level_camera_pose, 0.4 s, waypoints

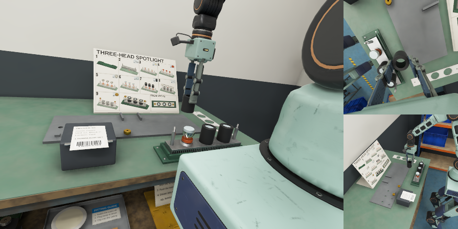R 86 123 588, 0 100 1, -28 0 96, 46. Base. Camera 291, 5 33 94, 99 -15 0
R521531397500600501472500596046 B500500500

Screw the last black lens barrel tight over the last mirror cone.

R521531387500600500417500555039
